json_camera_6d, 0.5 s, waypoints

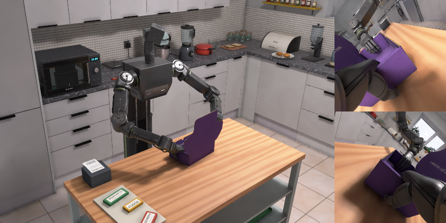R 62 272 1980, 10 84 53, 69 -44 57, 20, tips 13 33 103, 18 66 105, 3 66 105, -10 66 102, -23 66 92. L 224 213 2132, -5 92 39, 70 -24 67, 30, tips 13 -18 104, 17 -61 105, 3 -61 105, -10 -61 102, -23 -63 92. Base. Camera 1107, 1 -91 -42
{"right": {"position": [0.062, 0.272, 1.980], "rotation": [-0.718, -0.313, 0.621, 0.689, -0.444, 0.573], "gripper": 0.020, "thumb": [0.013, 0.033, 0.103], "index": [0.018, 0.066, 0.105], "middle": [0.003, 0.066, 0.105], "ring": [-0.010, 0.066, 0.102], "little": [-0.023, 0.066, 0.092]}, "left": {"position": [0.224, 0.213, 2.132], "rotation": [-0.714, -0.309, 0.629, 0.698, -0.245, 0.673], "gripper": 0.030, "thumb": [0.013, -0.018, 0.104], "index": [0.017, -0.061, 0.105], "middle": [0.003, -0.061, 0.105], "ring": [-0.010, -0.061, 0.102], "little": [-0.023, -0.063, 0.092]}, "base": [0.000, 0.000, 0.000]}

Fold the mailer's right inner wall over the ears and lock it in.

{"right": {"position": [0.061, 0.272, 1.978], "rotation": [-0.716, -0.312, 0.625, 0.691, -0.450, 0.566], "gripper": 0.000, "thumb": [0.018, 0.068, 0.083], "index": [0.017, 0.043, 0.100], "middle": [0.003, 0.054, 0.102], "ring": [-0.010, 0.058, 0.101], "little": [-0.022, 0.060, 0.092]}, "left": {"position": [0.224, 0.215, 2.134], "rotation": [-0.715, -0.310, 0.627, 0.697, -0.246, 0.673], "gripper": 0.030, "thumb": [0.013, -0.018, 0.104], "index": [0.018, -0.059, 0.105], "middle": [0.003, -0.061, 0.105], "ring": [-0.010, -0.061, 0.102], "little": [-0.023, -0.062, 0.092]}, "base": [0.000, 0.000, 0.000]}
